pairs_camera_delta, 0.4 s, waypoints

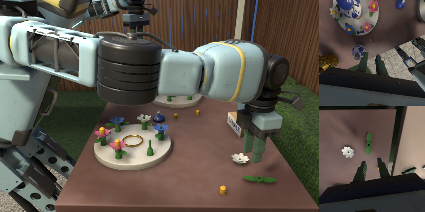R 226 114 640, 1 91 40, 19 40 -90, 32. L -96 -270 1129, 0 92 40, -67 30 -68, 22. Base. Camera 461, -1 -92 -40

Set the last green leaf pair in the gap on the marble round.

R: position x=+30 y=+42 z=+28 rotation rx=+0.2 ry=+14.7 rz=+6.5 | L: position x=+0 y=-9 z=+20 rotation rx=+0.4 ry=+0.1 rz=-0.2 | base forward=+0 left=+0 turn_left=+0.0
